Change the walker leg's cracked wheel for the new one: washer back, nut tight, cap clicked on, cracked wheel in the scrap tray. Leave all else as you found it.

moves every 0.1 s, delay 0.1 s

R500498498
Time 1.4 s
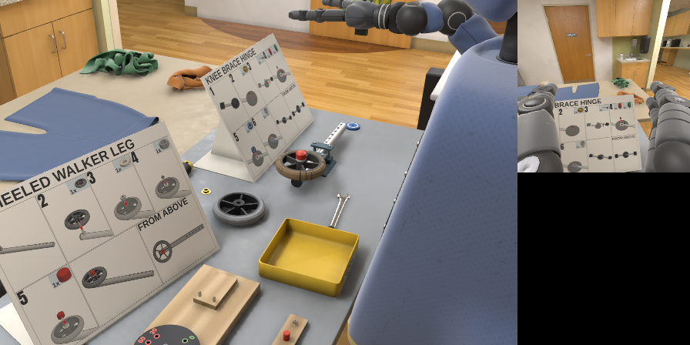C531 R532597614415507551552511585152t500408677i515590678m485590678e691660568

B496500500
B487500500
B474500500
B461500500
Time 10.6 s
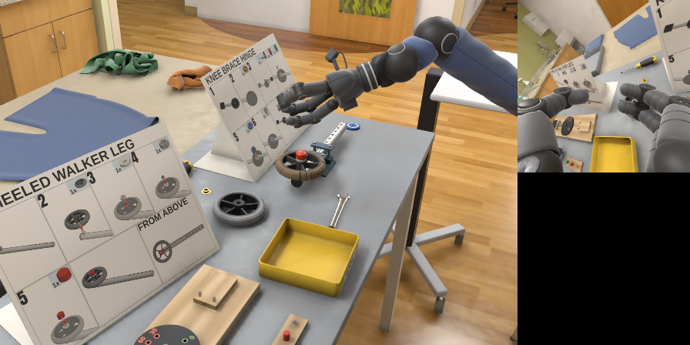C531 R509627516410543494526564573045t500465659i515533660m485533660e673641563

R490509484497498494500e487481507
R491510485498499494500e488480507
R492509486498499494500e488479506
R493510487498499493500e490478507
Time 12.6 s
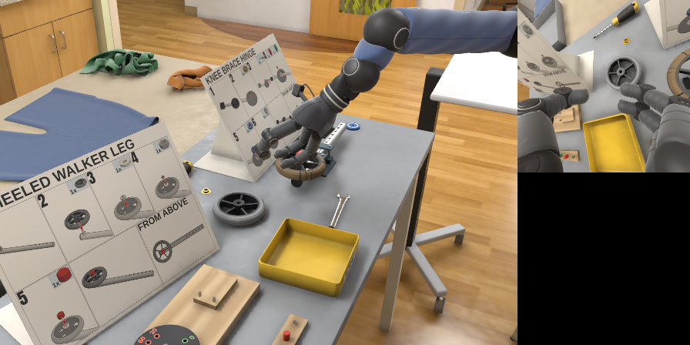C531 R506651512436577502560549563045t500465659i515533660m485533660e650594570

R507505510502505495500e500474499
R508505510502505495500e500480499
R508503512502505495500e498480498
R508503513502505495500e499480498
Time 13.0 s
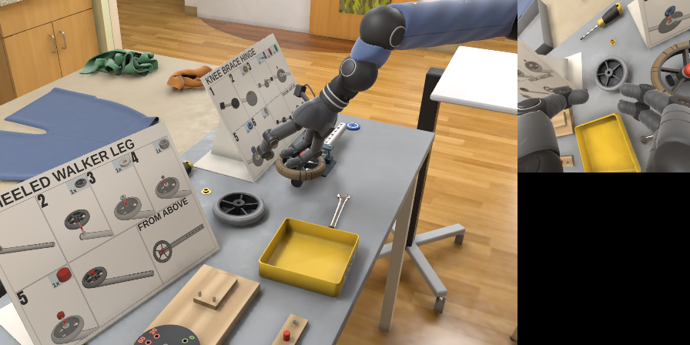C531 R509654518441580508567543560045t500465659i515533660m485533660e649583570

R508503513502505495500e500481498
R508502513502505496500e499481497
R509501513502505496500e500482497
R509500514502505496500e501482497
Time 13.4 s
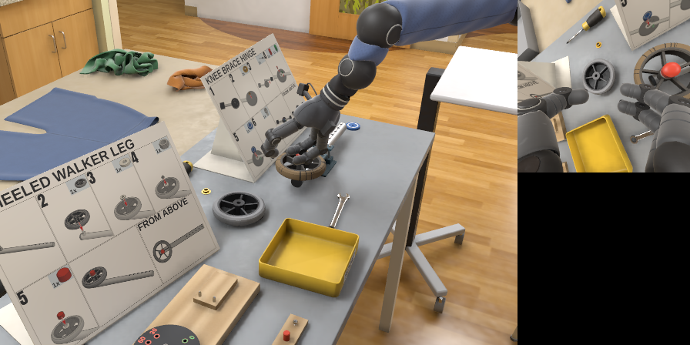C531 R512655524446583514574538556045t500465659i515533660m485533660e649575568

R509500514502506496500e502483498
R509500513502505497500e501485497
R509499512502505497500e501485497
R509499512502505497500e501486497
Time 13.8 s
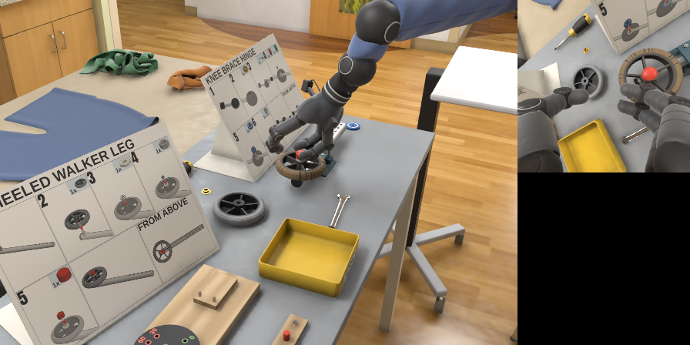C531 R516656531451585520579534551045t500465659i515533660m485533660e650568567

R509498512502505497500e501487497
R509499512502505497500e503488498
R508498512501505498500e502489497
R508497511501504498500e503489497
